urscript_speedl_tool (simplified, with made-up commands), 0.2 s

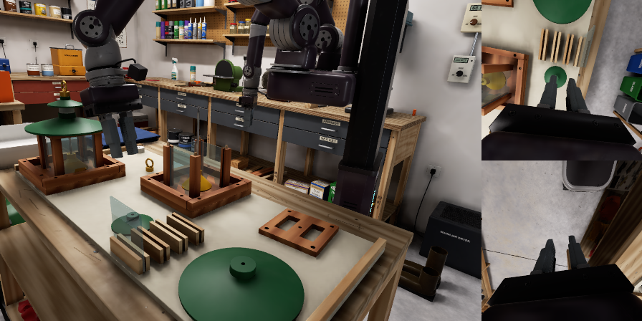R 50 263 1356, -1 100 0, -26 0 -97, 28. L -217 182 582, 25 96 -16, -65 5 -75, 22. Base. Camera 1175, 2 31 95, 100 -7 0

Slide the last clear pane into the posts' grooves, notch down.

right: speedl(in_tool([0.000, 0.000, 0.000, 0.00, 0.00, 0.00]), a=5)
right: rq_move(178)
left: speedl(in_tool([0.128, 0.145, 0.074, 0.01, -0.02, 0.04]), a=5)
left: rq_move(195)
set_base([0.000, 0.000, 0.00])
